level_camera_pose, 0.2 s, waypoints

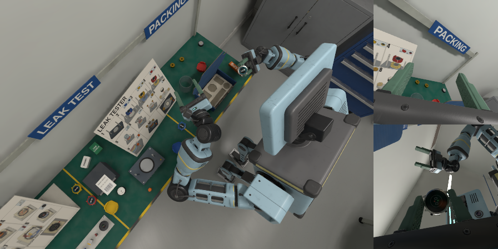R 313 749 469, -64 -36 -68, 48 50 -72, 44. L 36 661 321, -40 14 91, 81 -42 42, 78. Base. Camera 1003, 6 97 25, 100 -6 0
R578687367436464432548550428044 L509665330460514591581458542078 B500500500

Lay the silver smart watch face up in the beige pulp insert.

R578687366435462433548548426041 L533668338464516592582459539078
